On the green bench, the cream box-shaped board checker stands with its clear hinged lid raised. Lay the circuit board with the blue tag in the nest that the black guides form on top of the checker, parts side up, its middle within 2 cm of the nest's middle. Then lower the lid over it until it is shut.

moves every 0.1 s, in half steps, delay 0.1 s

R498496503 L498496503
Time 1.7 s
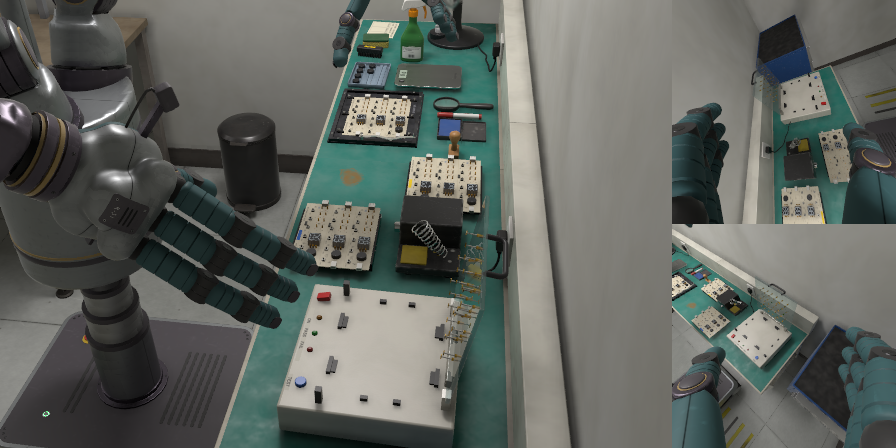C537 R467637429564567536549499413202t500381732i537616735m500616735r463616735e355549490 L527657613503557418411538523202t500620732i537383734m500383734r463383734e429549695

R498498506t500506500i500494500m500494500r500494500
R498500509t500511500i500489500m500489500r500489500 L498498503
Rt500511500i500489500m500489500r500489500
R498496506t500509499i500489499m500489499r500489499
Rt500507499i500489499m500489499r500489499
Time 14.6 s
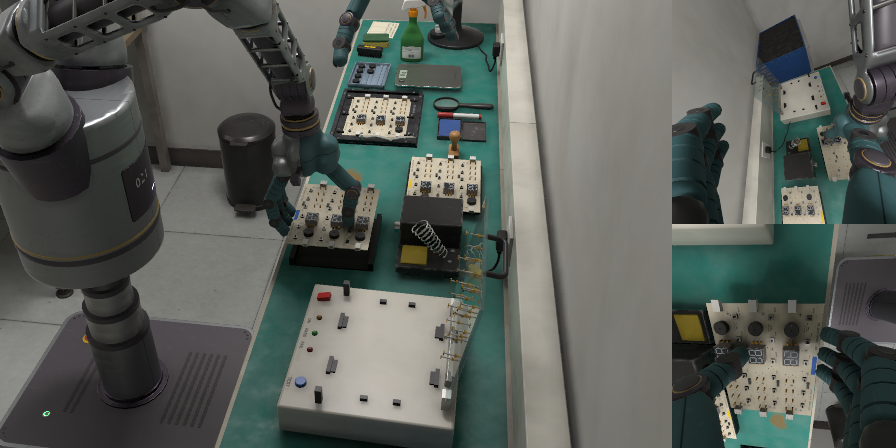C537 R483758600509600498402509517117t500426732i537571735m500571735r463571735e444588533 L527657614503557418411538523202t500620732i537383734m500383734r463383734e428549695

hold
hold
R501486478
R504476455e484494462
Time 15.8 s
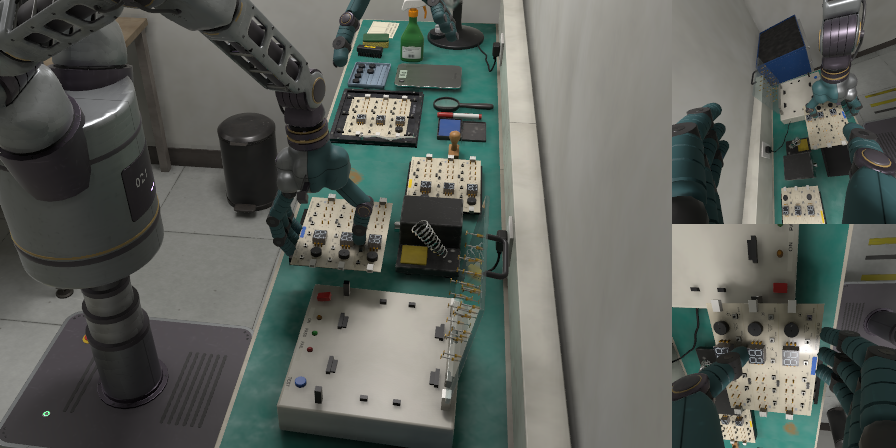C537 R489746564509600499402509517117t500426732i537571734m500571734r463571734e427579509 L527657614503557418411538523202t500620732i537383734m500383734r463383734e428548696

R518498385
R519500383498502499500
R519498386
R519498386
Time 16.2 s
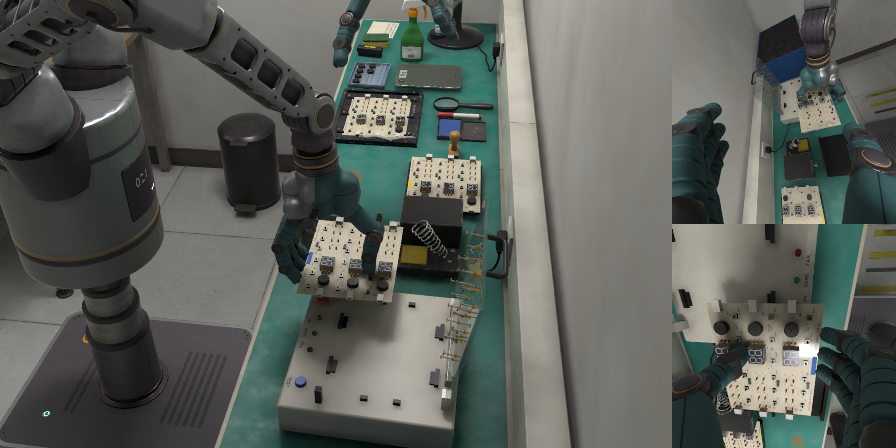C537 R493746541509600499402509518117t500426732i537571734m500571734r463571734e419581497 L527657614503557418411538523202t500620732i537383734m500383734r463383734e428548696

R519498386
R518498388
R520498389497502498500
R516504394
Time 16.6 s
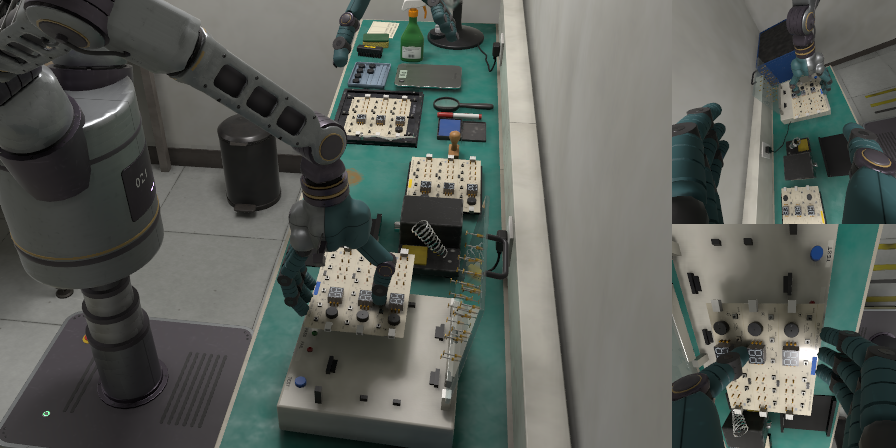C537 R498746518509600499402509518117t500426732i537571734m500571734r463571734e413585488 L527657613503557418411538523202t500620732i537383734m500383734r463383734e428548696

R511520410
R505534431
R500540454
R499532472
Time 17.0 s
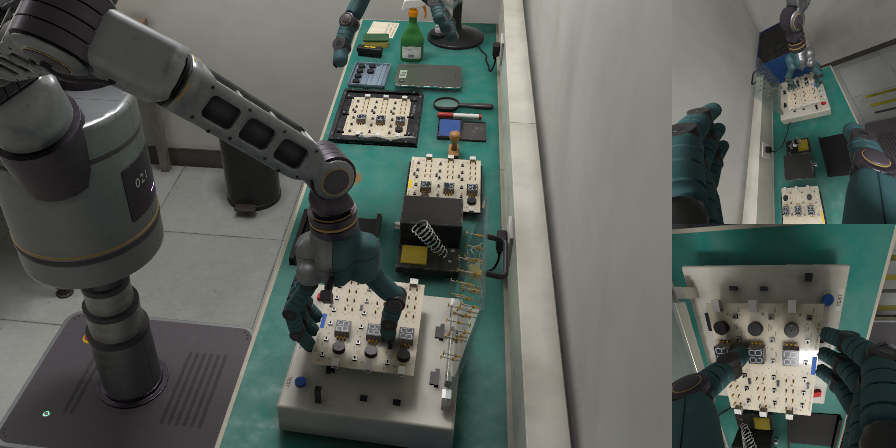C537 R501751499508600499402508518117t500426732i537571734m500571734r463571734e410591481 L527657613503557418411538523202t500620732i537383734m500383734r463383734e428548696

R496518489
R498502499
hold
hold
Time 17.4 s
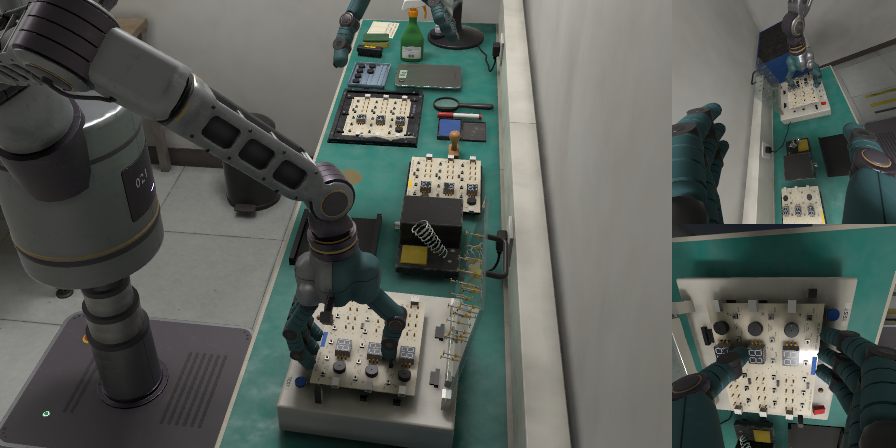C537 R501756495509600498402509519117t500426732i537571734m500571734r463571734e411595480 L527657613503557418411538523202t500620732i537383734m500383734r463383734e428548695

hold
hold
hold
R498494503
R499494504
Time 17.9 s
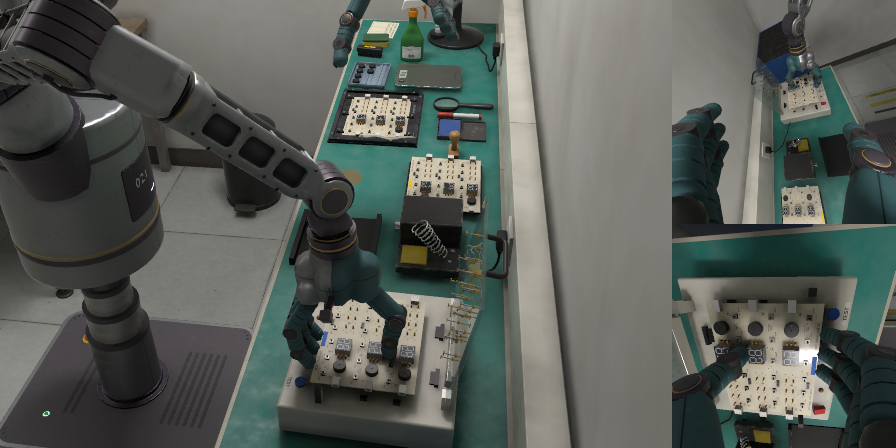C537 R501756495509600498402510519117t500426732i537571734m500571734r463571734e411594480 L527657613503557418411538523202t500620732i537383734m500383734r463383734e428548695

hold
hold
hold
R510496500503502502500
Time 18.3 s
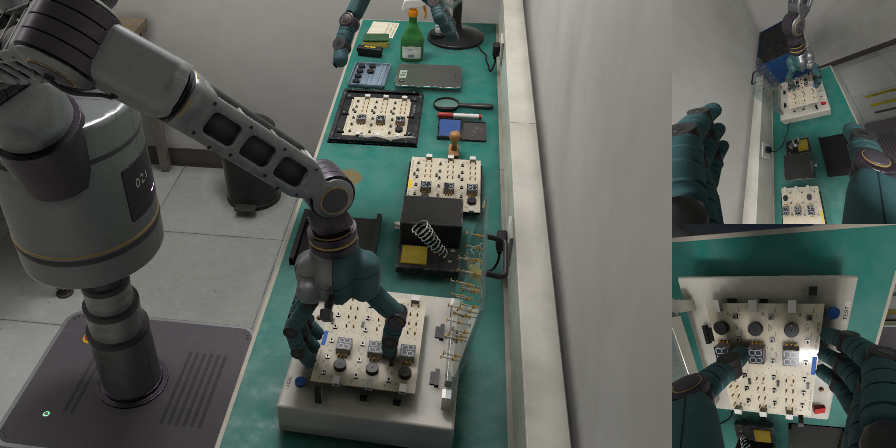C537 R501756495509600498402510519117t500426732i537571734m500571734r463571734e411594480 L527657613503557418411538523202t500620732i537383734m500383734r463383734e428548695

R521498499504502505500
R531500499504502511500
R530502500503500510500
R527502501502500507500
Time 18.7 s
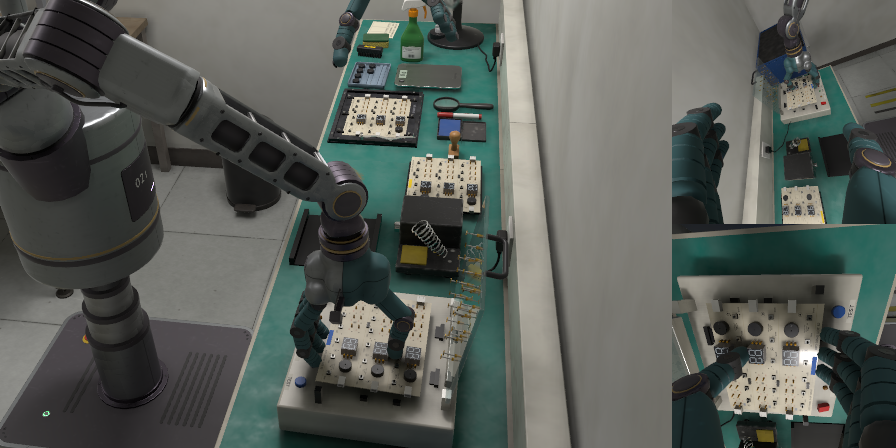C537 R504756495505600500402505520117t500426732i537571734m500571734r463571734e414599480 L527657613503557418411538523202t500620732i537383734m500383734r463383734e428548696

R517504501500500503500
R509502502
R504504501
R500504500500500497500
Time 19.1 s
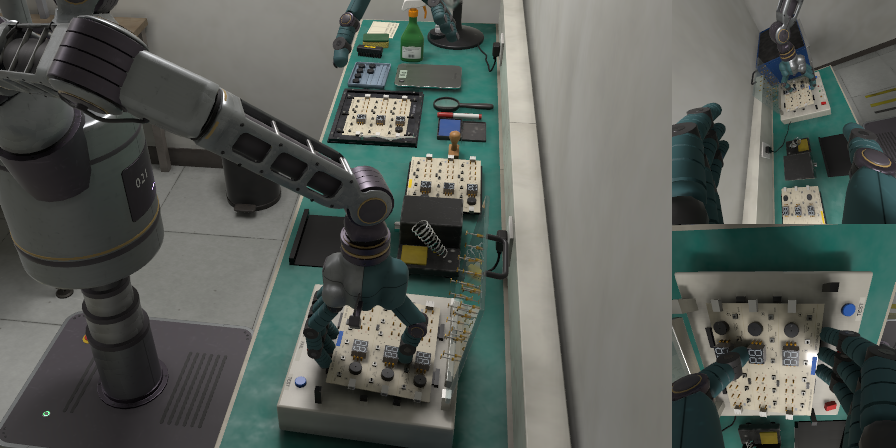C537 R509758495500600501402500520117t500426732i537571734m500571734r463571734e418605481 L527657613503557418411538523202t500620732i537383734m500383734r463383734e428548695

R499504502
hold
hold
hold
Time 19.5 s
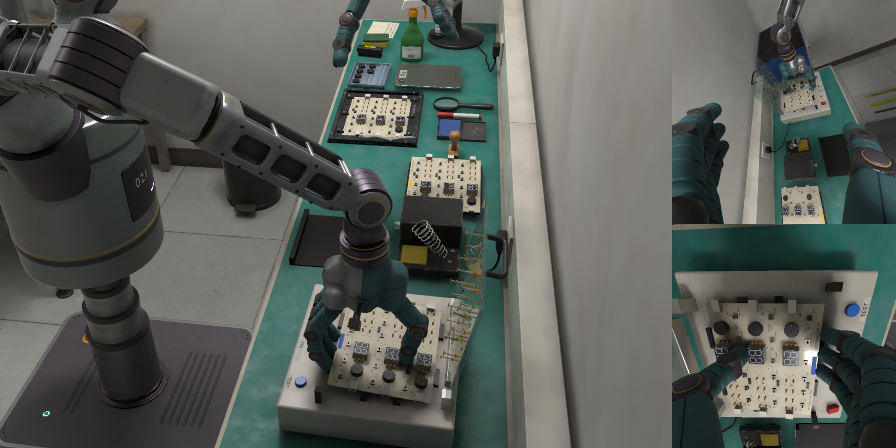C537 R509759495501600501402501520117t500426732i537571734m500571734r463571734e418605481 L527657613503557418411538523202t500620732i537383734m500383734r463383734e428548696

R499498502t500512500i500493500m500494500r500494500
Rt500499500i500499500m500499500r500499500
Ri500501500m500501500r500501500
Rt500499500i500502500m500502500r500502500
Rt500499500i500503500m500503500r500503500
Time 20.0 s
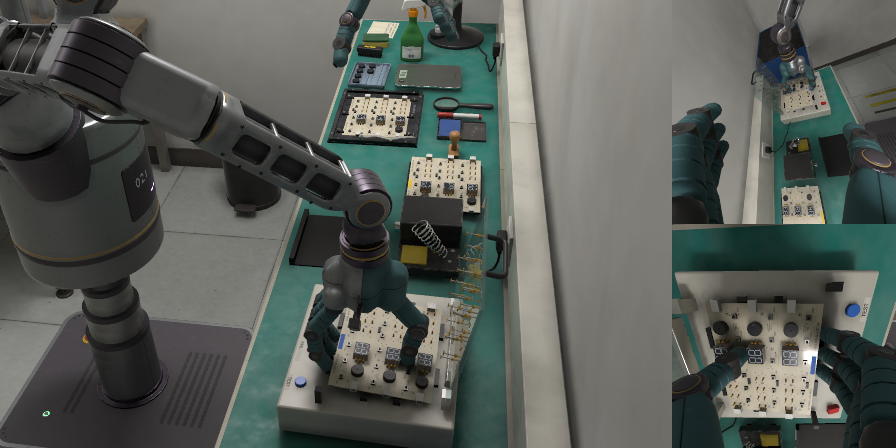C537 R509759495501600501402501520120t500423732i537572734m500572734r463572735e418605481 L527657613503557418411538523202t500620732i537383734m500383734r463383734e428548695

Rt500498500i500504500m500503500r500503500
Rt500497500i500505500m500503500r500504500
Ri500505500
Ri500503500m500502500
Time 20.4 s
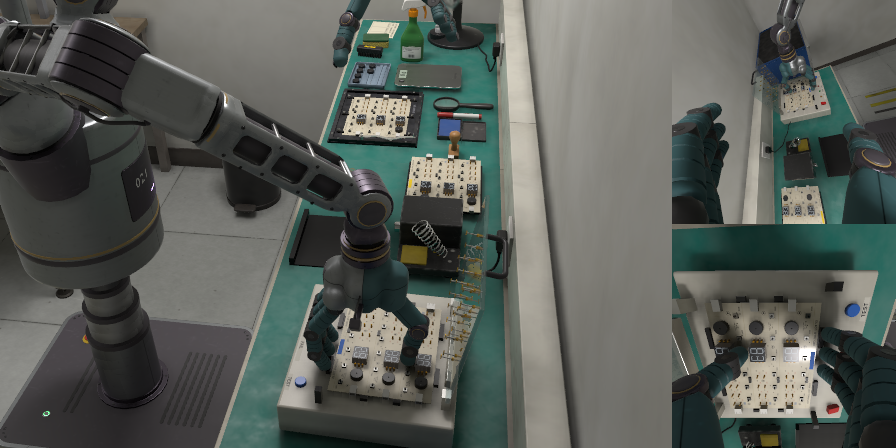C537 R509759495501600501402500520125t500422732i537575734m500575735r463575735e419606481 L527657613503557418411538523202t500620732i537383734m500383734r463383734e428548695

Ri500501500
Ri500499500
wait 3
R497488500
R499474502
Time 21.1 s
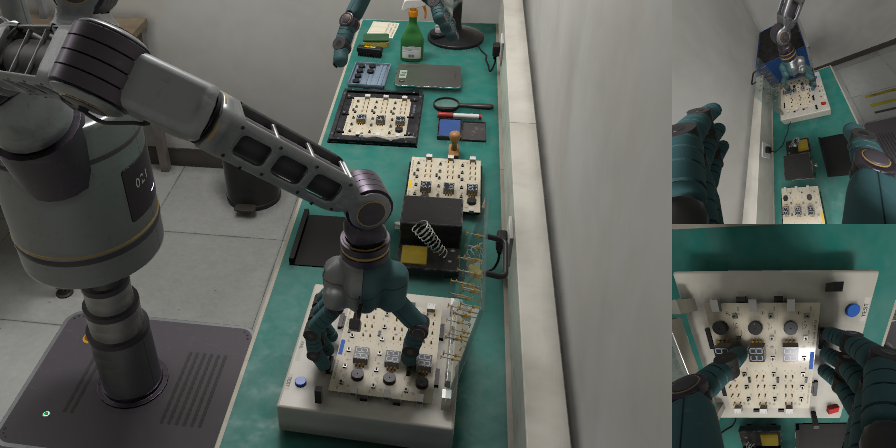C537 R509759495501600501402501520127t500421732i537577734m500576735r463576735e419606481 L527657613503557418411538523202t500620732i537383734m500383734r463383734e428548695

R493458502
R482448504
R474448505
R474458505
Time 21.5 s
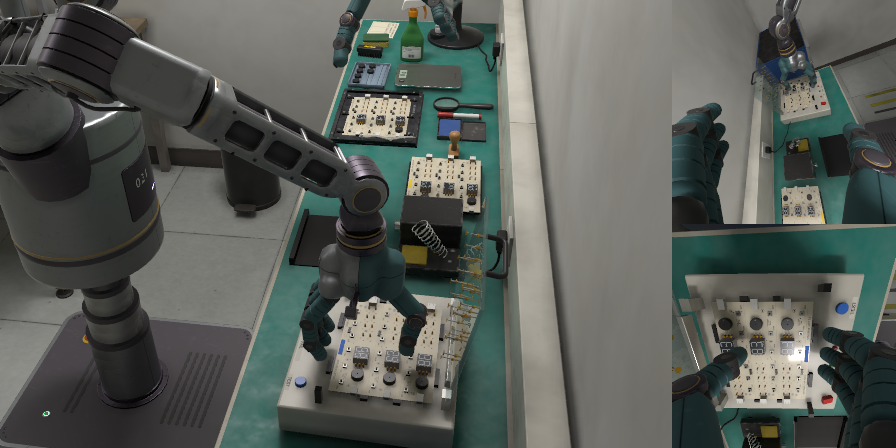C537 R507751495501600501402501520127t500421732i537577734m500576735r463576735e416601481 L527657613503557418411538523202t500620732i537383734m500383734r463383734e428548695

R482474504t500501500
R492488501
hold
hold
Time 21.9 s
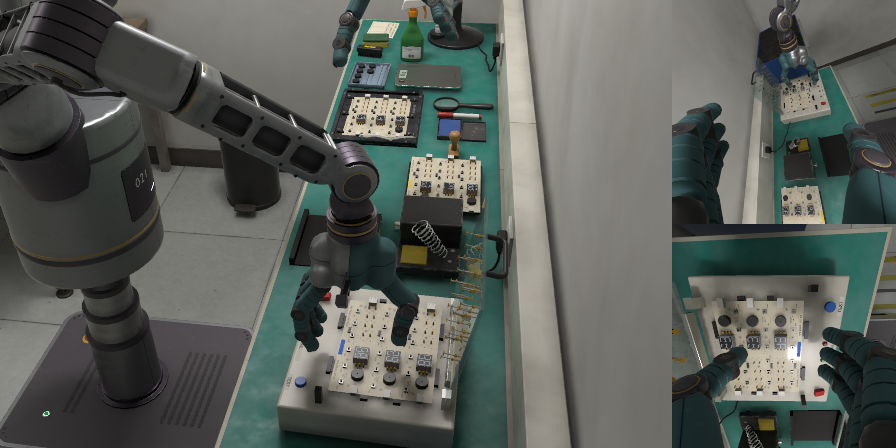C537 R504747496501600501402501520127t500421732i537577734m500576735r463576735e412595481 L527657614503557418411538523202t500620732i537383734m500383734r463383734e428548696

hold
R495474509498500493500t500503500i500497500m500497500r500497500
R493450515495500486500t500508500i500491500m500492500r500492500
R499418522493500480500t500512500i500488500m500488500r500488500e458430508
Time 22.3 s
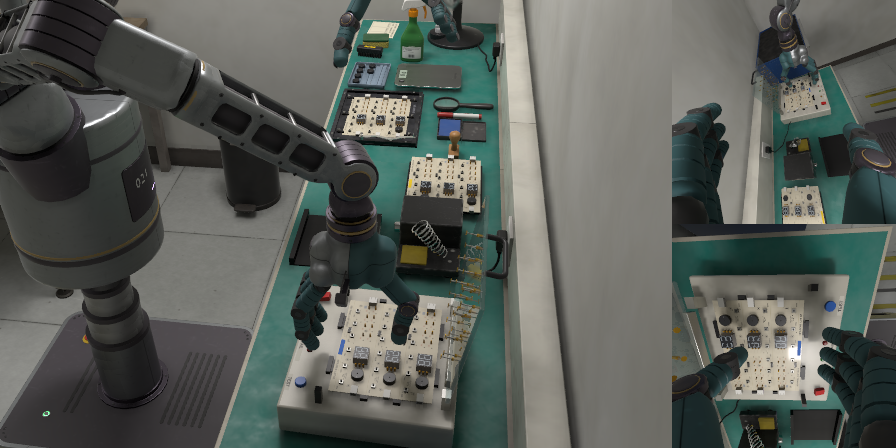C537 R504745496504600500402504520125t500422732i537575734m500575735r463575735e412594481 L527657613503557418410538523202t500620732i537383734m500383734r463383734e428548696

R506400522494500478500i500488500m500488500r500488500e453426512
R521390519496500479500t500510500i500488500m500488500r500488500
R536390512498500483500t500511500i500488500m500488500r500488500
R548394507498500486500t500511500i500488500m500488500r500488500
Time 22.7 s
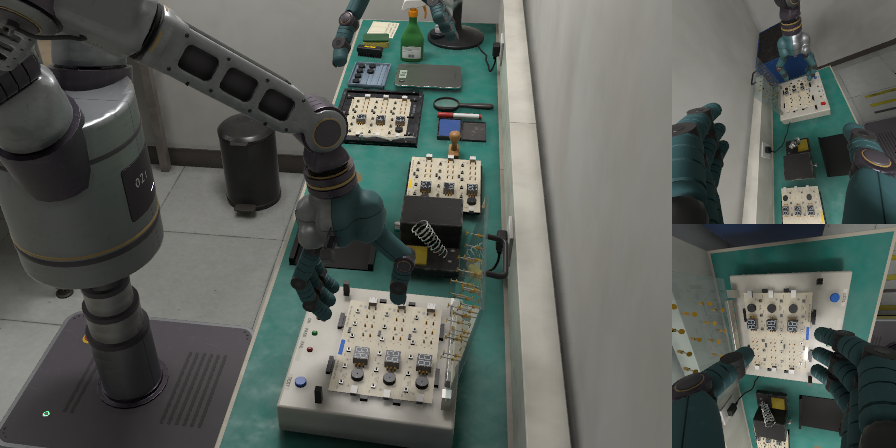C537 R507725500520598496404520519099t500434732i537561734m500561735r463561735e402577484 L527657614503557418411538523202t500620732i537383734m500383734r463383734e428549696

R555396504499500489500t500512500i500488500m500488500r500488500
R556398503499500489500t500512500i500488500m500488500r500488500
R560400501500500490500t500512500i500495500m500495500r500495500
R565412497500500493500t500505500i500495500m500495500r500495500
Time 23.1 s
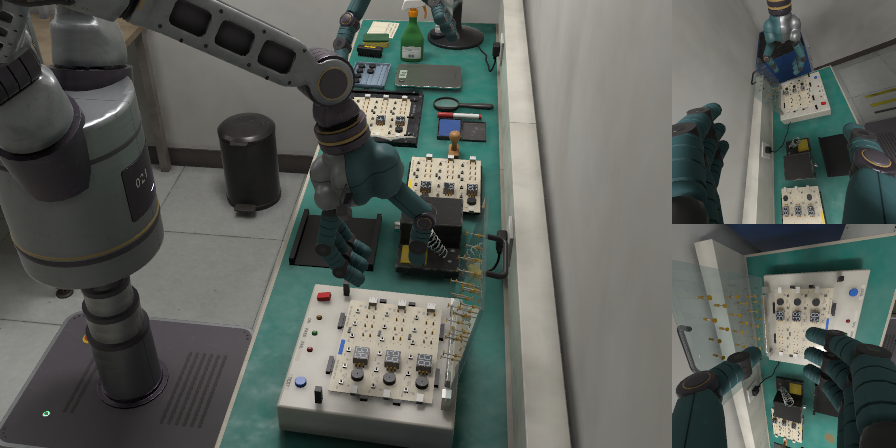C537 R519705501528596494406529519071t500447732i537547735m500547735r463547735e397569488 L527657613503557418411538523202t500620732i537383734m500383734r463383734e428549695

R578424494t500505500i500497500m500497500r500497500
R591444489500500500500i500498500m500498500r500498500
R601462484499500504500t500509498i500496499m500495499r500495499
R603476481500502507500t500501500i500499500m500499500r500499500
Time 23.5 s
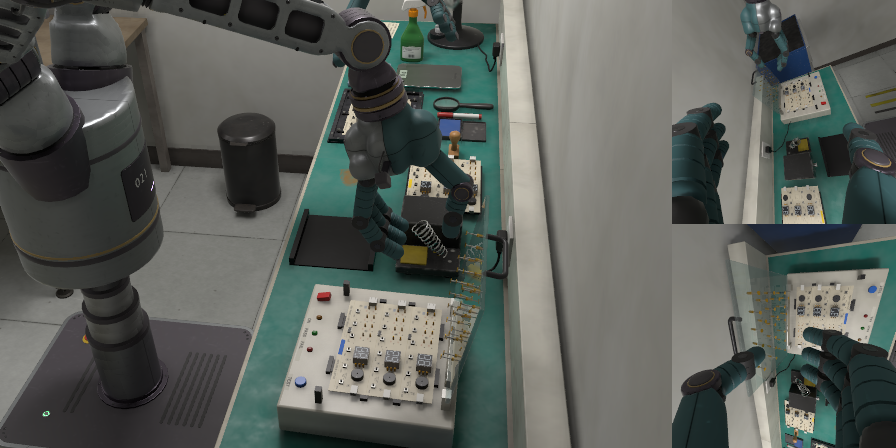C537 R535691499529596495406529519062t500453732i537544734m500544735r463544735e403571490 L527657614504557418411538523202t500620732i537383734m500383734r463383734e428548696

R603484481500502507500t500506498i500496499m500496499r500496499
R593496483500500507500t500498501i500501501m500501501r500501501
R582508485498500506500m500501500r500501500
R564526489498502503500
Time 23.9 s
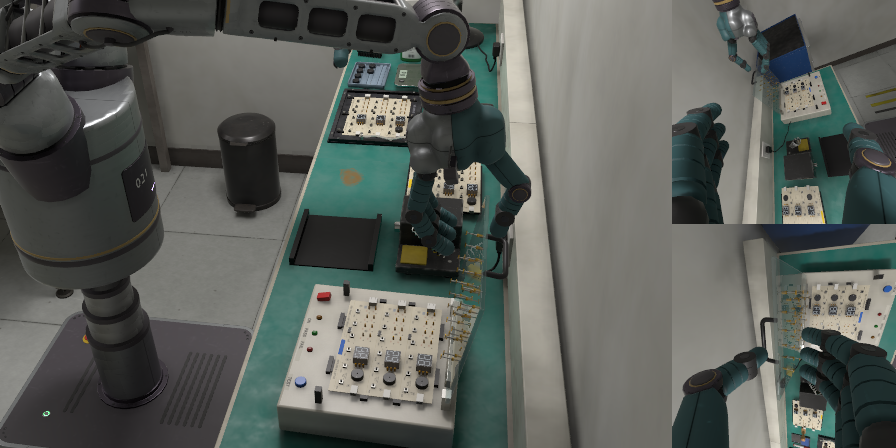C537 R555689495520598497404520519057t500456731i537542734m500541734r463542734e423587496 L527657613504557418411538523202t500620732i537383734m500383734r463383734e428548695

R548538494497502500500m500501500
R521546496
R500546500497500498500
R476534502
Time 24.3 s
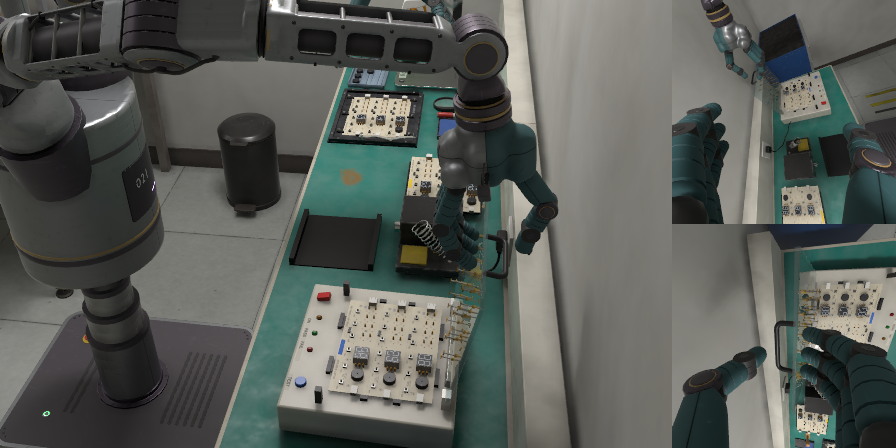C537 R563696493517598497404517520060t500455732i537543735m500542734r463543734e436601504 L527657614503557418411538523202t500620732i537383734m500383734r463383734e428548696

R460518507
R443500509
R430490512500500497500
R418492515500500497500
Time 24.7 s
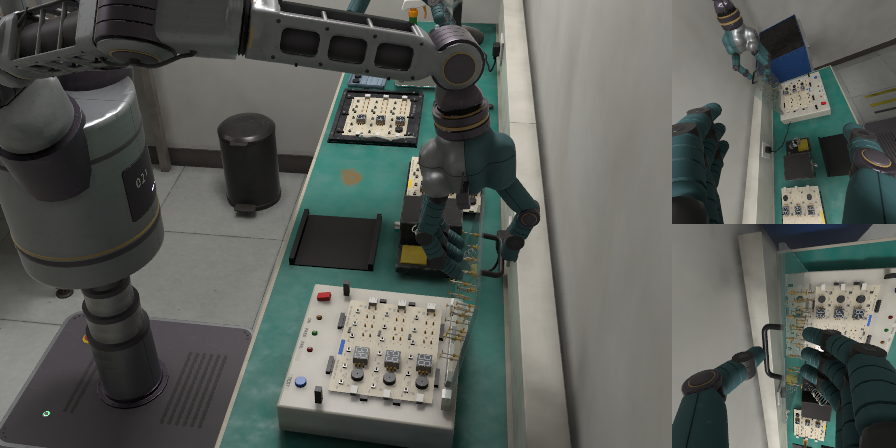C537 R556700495520598496404520520062t500452732i537543735m500542734r463543734e429596498 L527657614503557418411538523202t500620732i537383734m500383734r463383734e428548696

R411500517501500496500t500504499
R405512518501500496500
R404526517502498494500t500505499
R407542517502498494500
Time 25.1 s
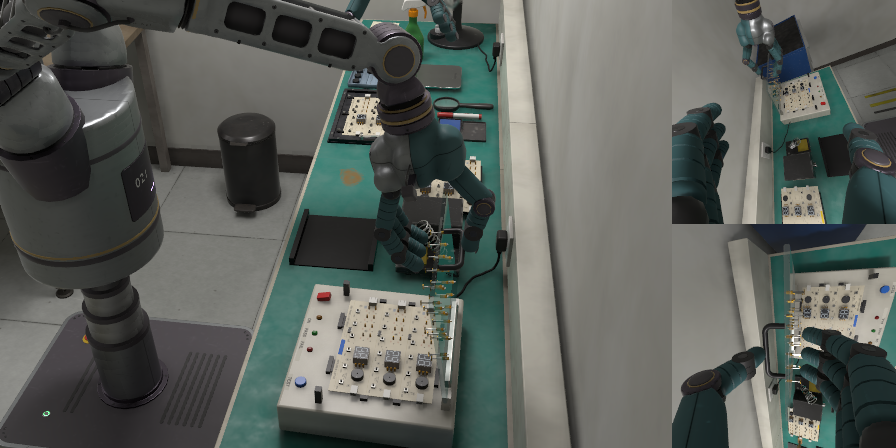C537 R538699499527596493406527520061t500453732i537543735m500543734r463543734e413579491 L527657614503557418411538523202t500620732i537383734m500383734r463383734e428549696

R412544516500498493500t500503500
R417548517499500489500t500501500
R421554515498500486500t500499500
R426558514498500486500
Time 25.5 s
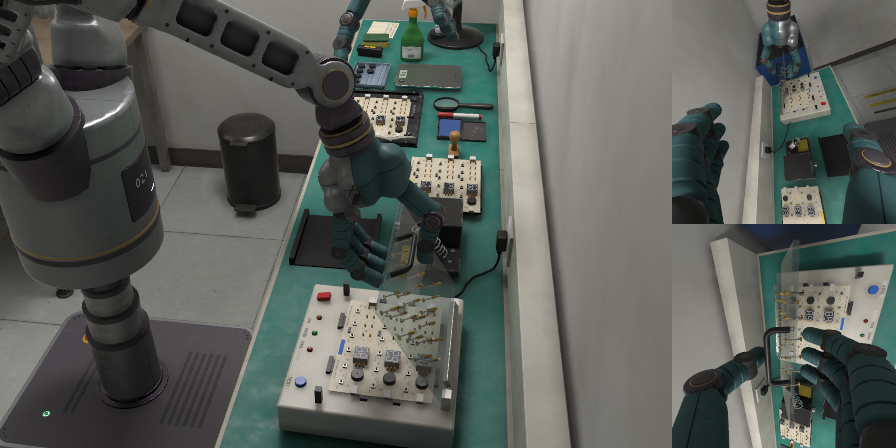C537 R522709502536593492409537519058t500456731i537543735m500543734r463543734e399569489 L527657613503557418411538523202t500620732i537383734m500383734r463383734e429549695

R435560513498500486500
R449554511499500489500
R458550508499500492500
R465546506498500493500r500499500
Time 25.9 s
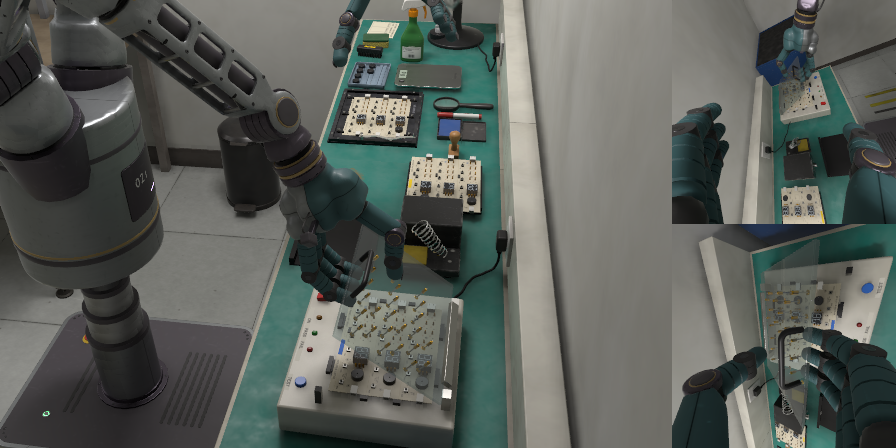C537 R510721504546588491414547518060t500455731i537543735m500543735r463544734e396563493 L527657613503557418411538523202t500620732i537383734m500383734r463383734e428549695

R465552506498500493500i500499499e501550453
R464558508497500490500m500499500
R465566506499500489500
R470566507499498489500r500499500
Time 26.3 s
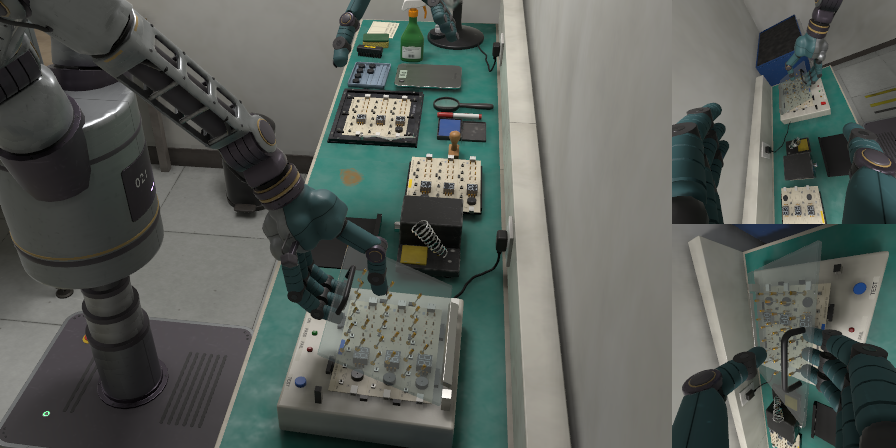C537 R503733505551585489416552517060t500455731i537543735m500543735r463543735e395571484 L527657614503557418411538523202t500620732i537383734m500383734r463383734e428549695

R472562506500498490500
R477554507r500498500
R478546506500500497500i500498499m500498499
R482538507i500498500
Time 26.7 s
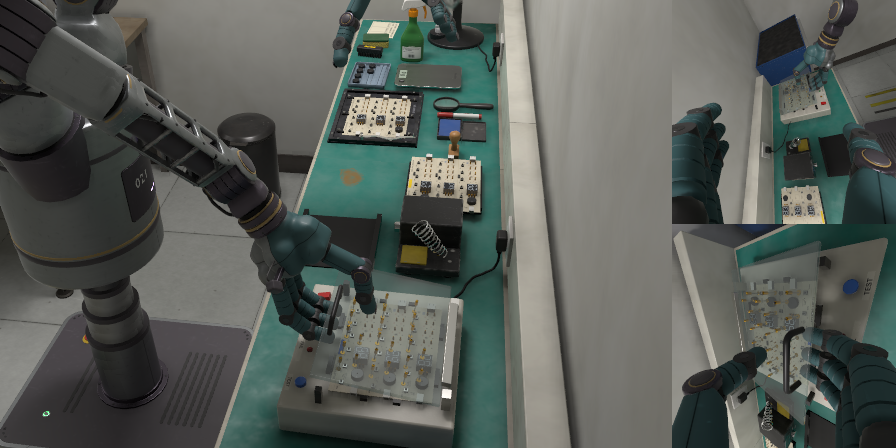C537 R499746506556582489420557516060t500455731i537543734m500543735r463543735e393588472 L527657613503557418411538523202t500620732i537383734m500383734r463383734e428549696

R481532505r500499500
R478518506m500499500
R474504505
R471488508502500501500i500501500m500501500r500501500
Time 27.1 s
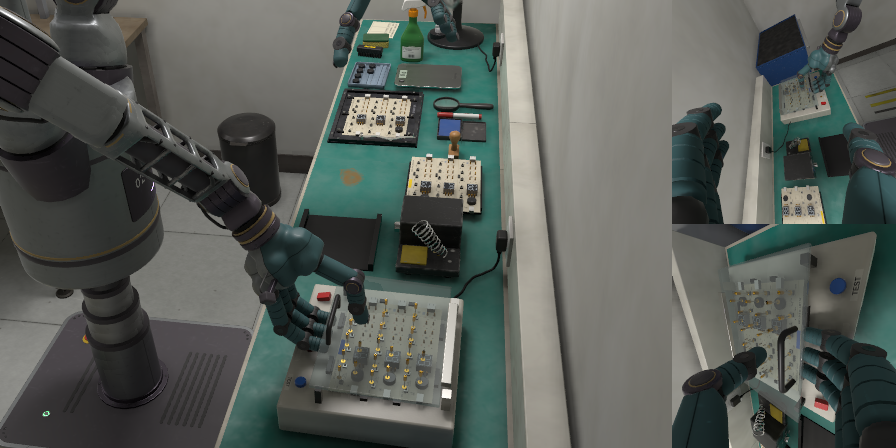C537 R495752507556582488420557516058t500455731i537542734m500542734r463542735e393596468 L527657613503557418411538523202t500620732i537383734m500383734r463383734e428549695

R470474507502500504500
R465456506501500508500m500501500
R464450508501500511500
R457464510503500512500
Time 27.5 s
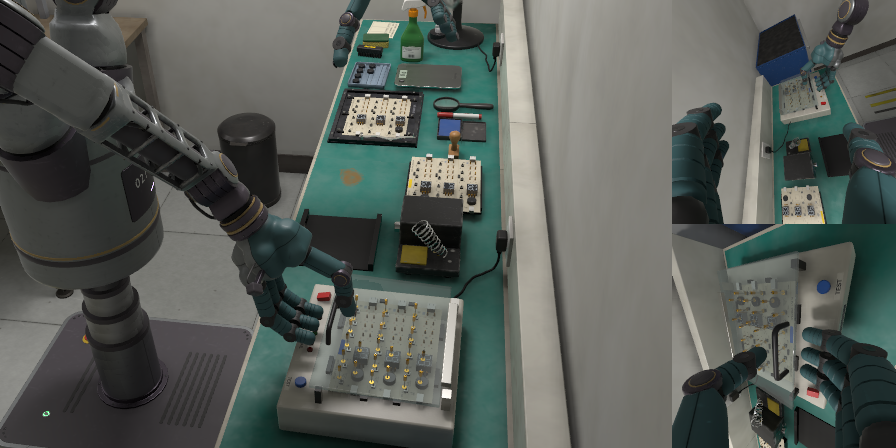C537 R489746508554584489418555517059t500455731i537543734m500542734r463542735e390589469 L527657613503557418411538523202t500620732i537383734m500383734r463383734e428549696

R459488511501500511500
R471512505
R488522503500500503500
R497526500
